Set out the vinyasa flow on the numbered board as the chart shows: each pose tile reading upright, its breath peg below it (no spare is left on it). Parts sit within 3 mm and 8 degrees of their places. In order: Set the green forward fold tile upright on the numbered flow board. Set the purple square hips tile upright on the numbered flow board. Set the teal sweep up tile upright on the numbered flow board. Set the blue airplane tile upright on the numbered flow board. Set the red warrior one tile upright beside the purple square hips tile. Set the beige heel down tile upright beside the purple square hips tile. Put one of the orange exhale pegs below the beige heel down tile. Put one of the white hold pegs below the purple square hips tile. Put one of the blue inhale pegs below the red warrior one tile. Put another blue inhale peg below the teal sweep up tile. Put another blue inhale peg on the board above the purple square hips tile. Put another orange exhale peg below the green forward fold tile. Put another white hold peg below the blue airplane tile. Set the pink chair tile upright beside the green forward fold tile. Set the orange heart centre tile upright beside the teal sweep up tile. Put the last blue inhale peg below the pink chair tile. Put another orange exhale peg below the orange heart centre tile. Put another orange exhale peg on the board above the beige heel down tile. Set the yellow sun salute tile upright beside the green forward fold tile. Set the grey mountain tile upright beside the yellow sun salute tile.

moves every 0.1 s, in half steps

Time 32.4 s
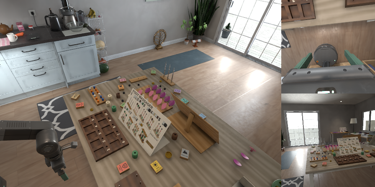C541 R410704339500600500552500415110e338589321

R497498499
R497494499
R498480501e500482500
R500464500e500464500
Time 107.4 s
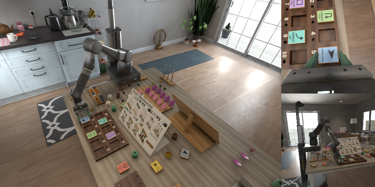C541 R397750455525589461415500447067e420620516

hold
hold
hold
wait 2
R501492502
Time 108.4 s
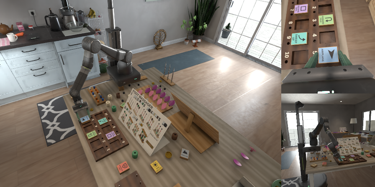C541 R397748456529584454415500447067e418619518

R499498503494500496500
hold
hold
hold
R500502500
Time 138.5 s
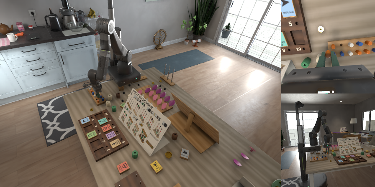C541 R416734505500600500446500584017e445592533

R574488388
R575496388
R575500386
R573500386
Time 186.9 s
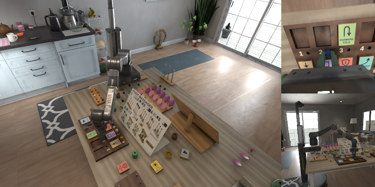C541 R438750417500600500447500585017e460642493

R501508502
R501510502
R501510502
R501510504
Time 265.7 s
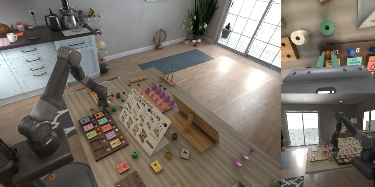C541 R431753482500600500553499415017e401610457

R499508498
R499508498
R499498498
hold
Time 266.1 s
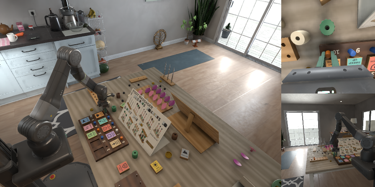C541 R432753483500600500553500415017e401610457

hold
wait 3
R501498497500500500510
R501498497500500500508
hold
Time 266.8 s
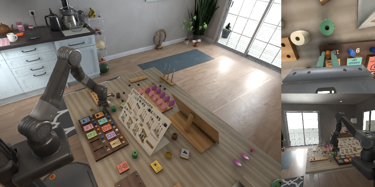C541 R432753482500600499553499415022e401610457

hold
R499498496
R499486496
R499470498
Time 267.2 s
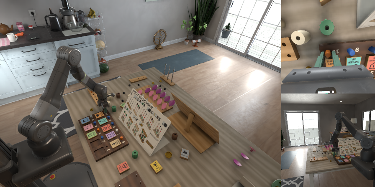C541 R432751482500600499553499415025e401610456

R493454509
R482446524500500500505
R463448553
R445460580
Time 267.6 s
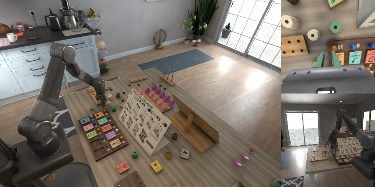C541 R426741491500600499553499415025e395604453

R435472597500498500500
R433482602
R431490602
R431496602503498501500
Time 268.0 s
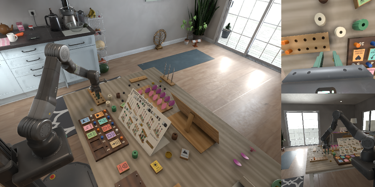C541 R411738513500600499554499416030e384607460

R431498602
R433500602
R430502601
R432508600500498500500
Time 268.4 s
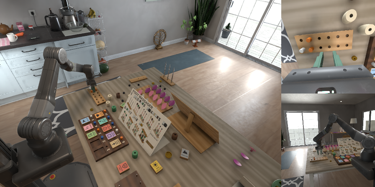C541 R397738535500600499555499416030e375616469

R439516586
R454524568
R473528541
R488530518
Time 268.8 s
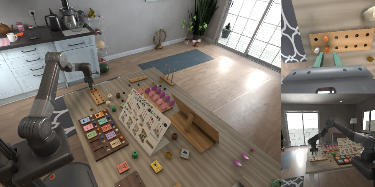C541 R388744548500600499555499417030e369628476

R498524501
R499514498
hold
hold
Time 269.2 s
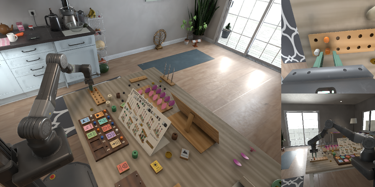C541 R388747548500600499555499417030e369631478

hold
R500514496
R499530496
R499530498
R500518500
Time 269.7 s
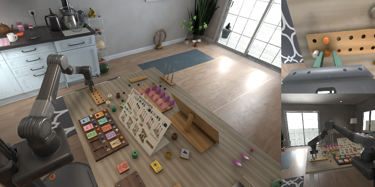C541 R388752548500600499555499417030e369634479

R499510498
hold
hold
R499496496502500499469
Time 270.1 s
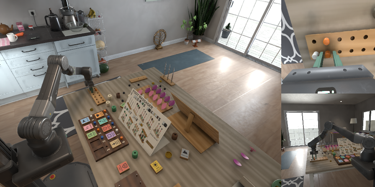C541 R388753549500600499555499417030e369635480

hold
hold
hold
hold
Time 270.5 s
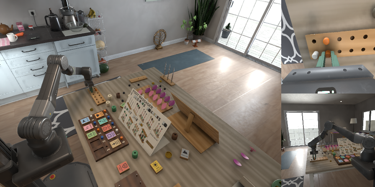C541 R388753548500600500555500417017e369635480

hold
R501498497
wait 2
R499498498
hold
R499496498
R499484498
R500468496
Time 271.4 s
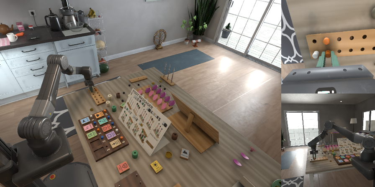C541 R388751548500600500555500417017e369634479

R504448488
R509434475
R521428444
R533436414
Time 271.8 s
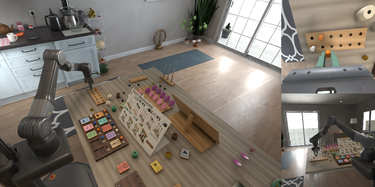C541 R391738540501600501555500417017e370622473

R543452391
R546470383498500501500
R547484378
R547494378
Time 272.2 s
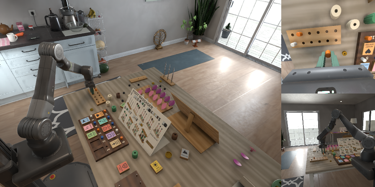C541 R401733516500600500555500417017e376606461

R549498378
R549498378500502500500
R549498378
R549498378
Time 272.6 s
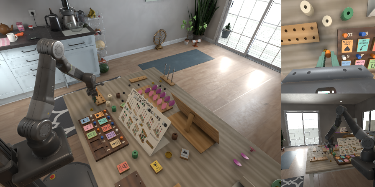C541 R412733490500600501555501416017e383597450

R549498378
R547498378
R547498378
R549498378
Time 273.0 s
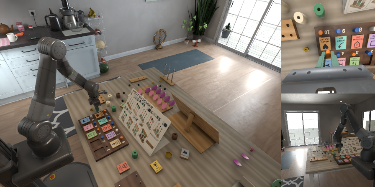C541 R422732464500600501555501416017e391591439

R549498378497502499500
R549498378
R549498378
R549500378
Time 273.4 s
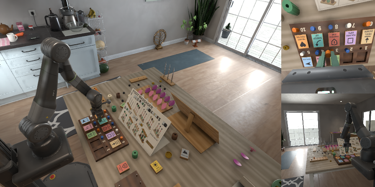C541 R433732438500600500554500416017e401587428

R549502378500502500500
R549504380
R548512380
R547520385
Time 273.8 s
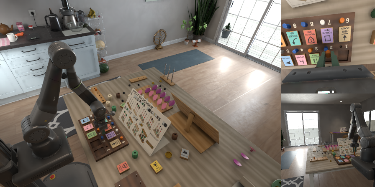C541 R443734413499600501553501415017e413587415

R538534406
R529544431
R516546464
R506540489
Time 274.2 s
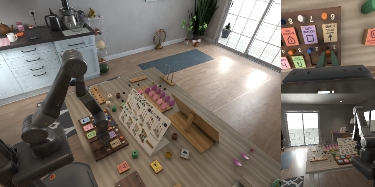C541 R448743400500600500553500415017e427594409

R500526500
R498514501
hold
hold
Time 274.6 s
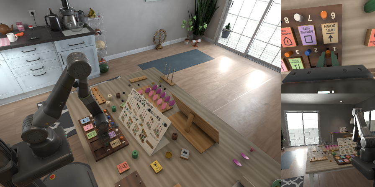C541 R448746400500600500553500415017e431597410

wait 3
R499500503
R497500503
hold
hold
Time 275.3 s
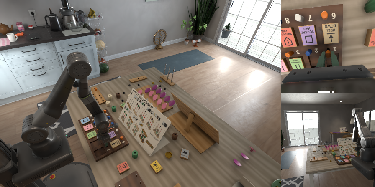C541 R448746401500600500553500415017e431597411

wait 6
R499500498
R499506498
R500510500
R500510500
R497510499
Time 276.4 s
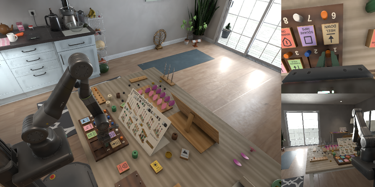C541 R448748401500600500553500415017e433599411

R497510499
R497510499
R500510500
R497512499
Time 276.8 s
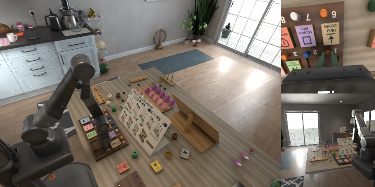C541 R448750401500600500553500415017e435601412

R497512499
R497510499
R500510500
R497510499
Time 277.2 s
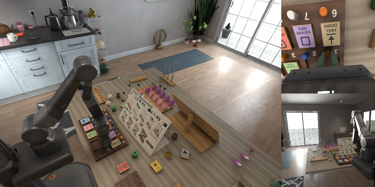C541 R448753401500600500553500415017e437603413

R497498499
hold
hold
R500500500
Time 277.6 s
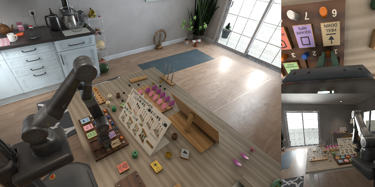C541 R448753400500600500553500415017e437603413

hold
hold
R497498499500500500510
R497498499500500500508
hold
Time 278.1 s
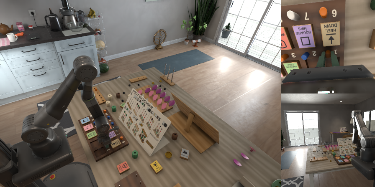C541 R448753400500600500553500415020e437603413

hold
R498498501
R498486501
R497472499
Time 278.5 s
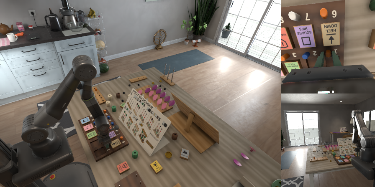C541 R448751401500600500553500415025e436602413

R497452499
R499436498
R500422500
R498418501
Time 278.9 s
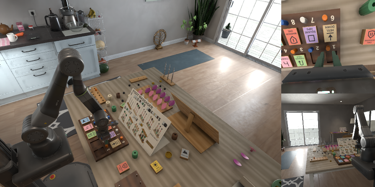C541 R448737401500600500553500415025e424591407

R498430501
R497450499
R500474500
R500492500
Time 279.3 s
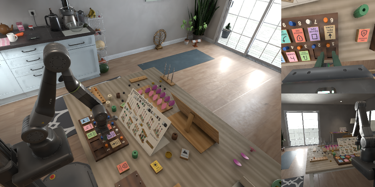C541 R448728401500600500553500415025e414583403

hold
hold
hold
B501496500
B501489500
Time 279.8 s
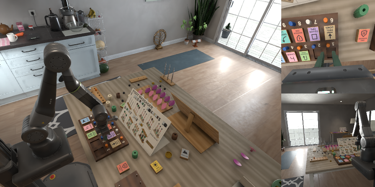C541 R448728400500600500553500415025e414583402

B502480500
B504472500
B505464500
B506457500
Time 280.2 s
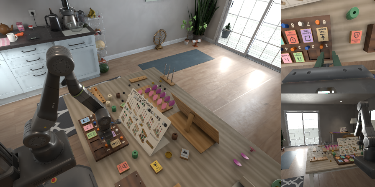C541 R456728392500600500553500415025e421583394

B506451499
B507445499
B508440500
B508436500
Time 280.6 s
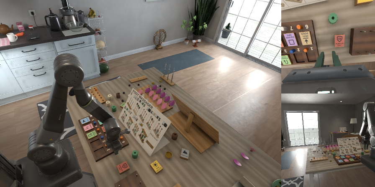C541 R471728374500600500553500415025e436583376

B508433499
B509430499
B510429500
B510428500
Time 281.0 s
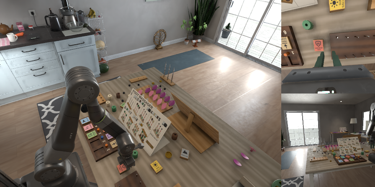C541 R490728351500600500553500415025e456583353

B509429499
B509430499
B509433500
B508437500
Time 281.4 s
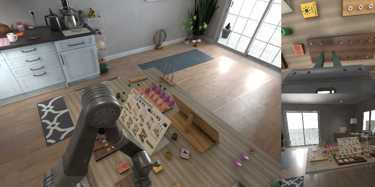C541 R510728327500600500553500415025e475583330

B507441500
B507446499
B507451499
B506458500
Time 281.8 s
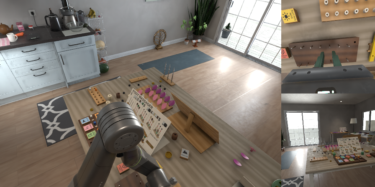C541 R525728309500600500553500415025e491583311

B504465500
B503473500
B502481500
B502489500
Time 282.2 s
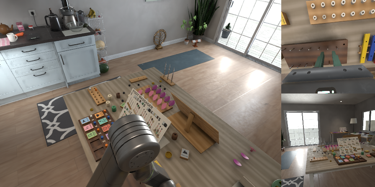C541 R533728299500600500553500415025e498583302

hold
hold
hold
hold
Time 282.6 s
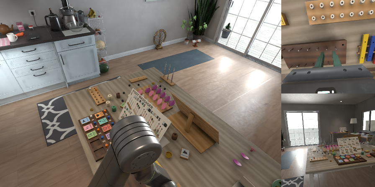C541 R533728299500600500553500415025e499583301

hold
R500504526500506500540
R498508555500516500540
R497510579500536500540
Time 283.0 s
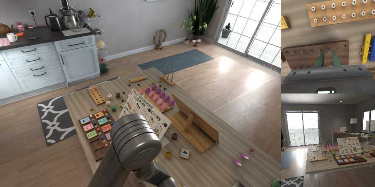C541 R534729304500600500548500412025e499584304

R498512591500556500540
R499512595500568500540
R499514593500570500533
R499514593502570499500
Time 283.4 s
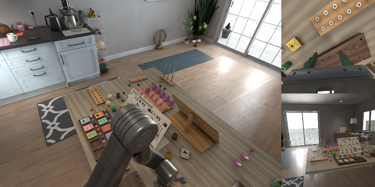C541 R534732324500600499504499400072e498588317

R499514593502570499500
R499514593502572499500
R499518593502572499500
R500522591502570499500
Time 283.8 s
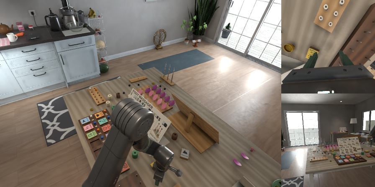C541 R533735344500600500454500411072e497593329

R499526589500568500500
R498536587500560500500
R500546580502550499500
R499550552502530499500
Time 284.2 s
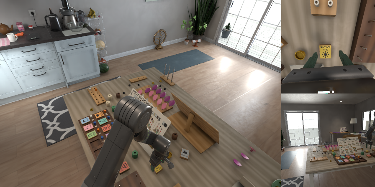C541 R534743363500600499420500440072e497602341

R498546522
R500532504
R499516498
hold
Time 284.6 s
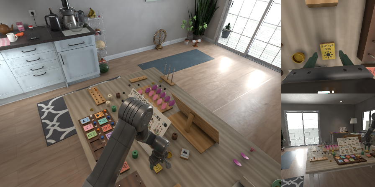C541 R533751366500600500417500444072e499608346

R499500496
hold
hold
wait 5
R500516500500500500494
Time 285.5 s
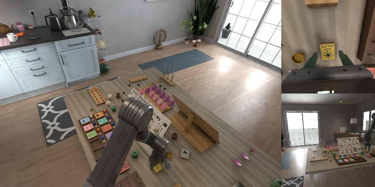C541 R533751366500600500418500443072e499608346

R501530502
R500530500
R499520498
R499510498
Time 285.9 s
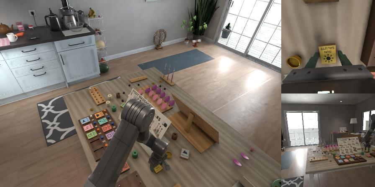C541 R534757367500600500418500443066e501613349

hold
hold
R499498498500500500476
hold
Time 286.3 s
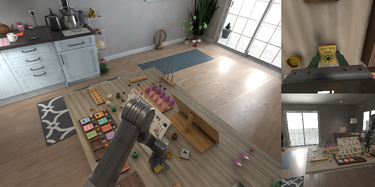C541 R534757367500600500418500443053e501613350

hold
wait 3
R499478498
R496454500
R481428506502498499500
